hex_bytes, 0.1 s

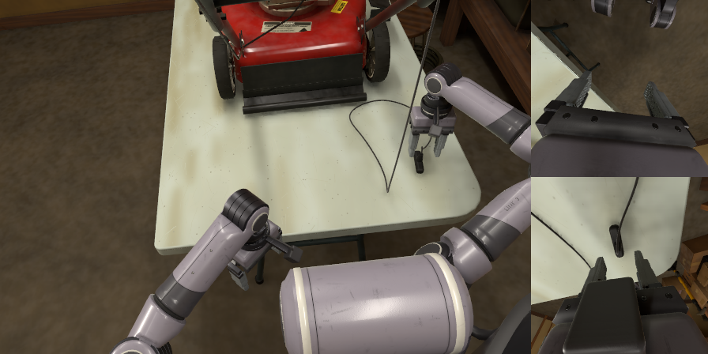R 332 849 692, -2 99 -14, 100 1 -8, 53. L -86 795 369, 0 100 0, -66 0 -75, 94. Camera 1676, -7 80 60, 100 9 0

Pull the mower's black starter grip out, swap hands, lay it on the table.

8768008688008008007DB800800800800800800000
